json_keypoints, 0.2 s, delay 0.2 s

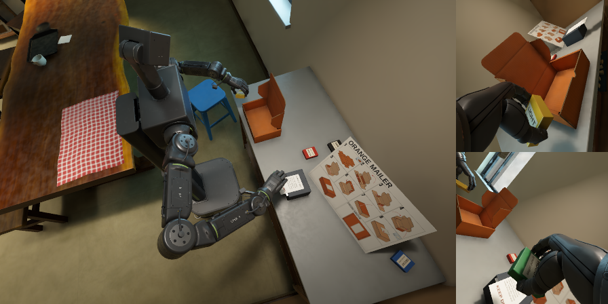R 385 -352 217, 36 25 -90, 74 52 44, 49, tips 13 9 105, 17 71 105, 4 71 105, -11 71 102, -23 67 92. L 394 220 128, 22 -13 -97, -78 57 -26, 49, tips 13 -8 105, 18 -71 106, 3 -70 106, -11 -66 102, -23 -66 92. Base. Camera 235 -609 1119, -1 45 -89, 96 -26 -14
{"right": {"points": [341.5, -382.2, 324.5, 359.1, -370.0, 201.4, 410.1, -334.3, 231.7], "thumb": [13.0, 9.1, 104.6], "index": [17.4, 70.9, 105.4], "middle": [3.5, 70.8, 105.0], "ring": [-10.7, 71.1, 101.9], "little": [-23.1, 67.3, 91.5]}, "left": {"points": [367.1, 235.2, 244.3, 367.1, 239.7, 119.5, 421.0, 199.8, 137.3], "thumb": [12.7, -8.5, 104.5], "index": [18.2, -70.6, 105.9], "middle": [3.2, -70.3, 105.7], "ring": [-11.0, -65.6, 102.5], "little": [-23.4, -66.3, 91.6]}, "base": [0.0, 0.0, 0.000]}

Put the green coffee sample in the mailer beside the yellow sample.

{"right": {"points": [341.7, -382.9, 324.1, 364.7, -366.8, 204.3, 404.9, -338.6, 228.3], "thumb": [13.3, 32.2, 100.6], "index": [17.6, 58.1, 104.5], "middle": [4.0, 62.1, 103.4], "ring": [-10.8, 68.0, 102.3], "little": [-23.1, 67.1, 91.5]}, "left": {"points": [369.6, 125.3, 229.0, 389.5, 154.7, 111.2, 428.6, 118.4, 121.2], "thumb": [14.1, -31.8, 100.5], "index": [18.5, -57.7, 105.0], "middle": [3.9, -60.8, 103.4], "ring": [-10.8, -63.8, 102.4], "little": [-23.3, -66.2, 91.6]}, "base": [0.1, 0.0, 0.000]}
